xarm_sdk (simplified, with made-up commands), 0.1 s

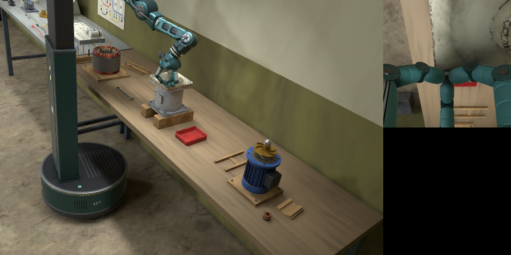R 284 -455 230, 0 0 -100, 94 -34 0, 8, tips 0 -12 136, 10 6 136, -11 6 136. Base. Camera -479 -1921 986, 46 73 -51, 88 -46 13
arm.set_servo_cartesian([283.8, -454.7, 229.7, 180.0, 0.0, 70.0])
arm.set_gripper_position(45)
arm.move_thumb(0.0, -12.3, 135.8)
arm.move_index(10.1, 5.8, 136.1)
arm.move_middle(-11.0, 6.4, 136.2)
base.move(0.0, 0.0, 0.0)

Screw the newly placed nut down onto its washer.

arm.set_servo_cartesian([282.7, -454.2, 228.8, 179.8, -0.3, 74.5])
arm.set_gripper_position(43)
arm.move_thumb(0.0, -13.3, 135.8)
arm.move_index(10.6, 6.3, 136.6)
arm.move_middle(-11.0, 6.9, 136.2)
